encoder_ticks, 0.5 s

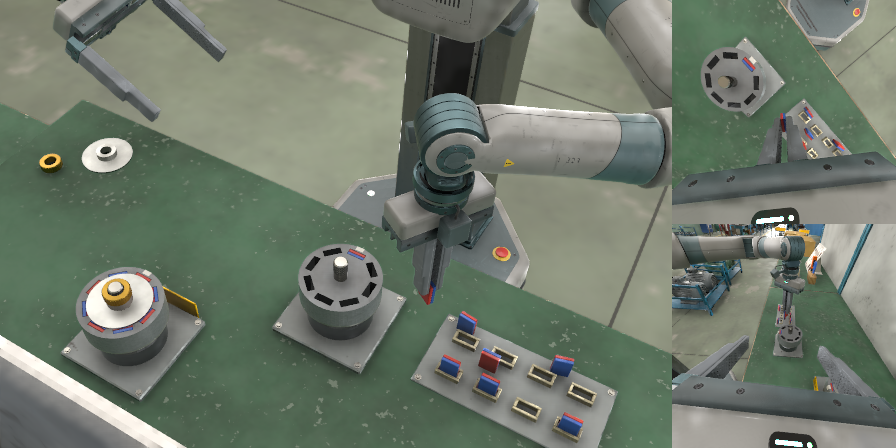R joints 68 34 -33 93 -70 88 -32, 627 -99 319, -4 86 -51, 100 1 -5, 128. L joints 90 47 -81 100 91 -99 -68, 618 283 141, 0 1 -100, -86 51 0, 9. Torso joints 683. Camera 1182 503 936, -55 -36 -75, -55 84 0
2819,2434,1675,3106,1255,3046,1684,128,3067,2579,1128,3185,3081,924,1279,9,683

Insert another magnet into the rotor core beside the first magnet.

2820,2434,1675,3106,1255,3046,1685,128,3081,2478,1119,3189,3095,930,1261,0,682
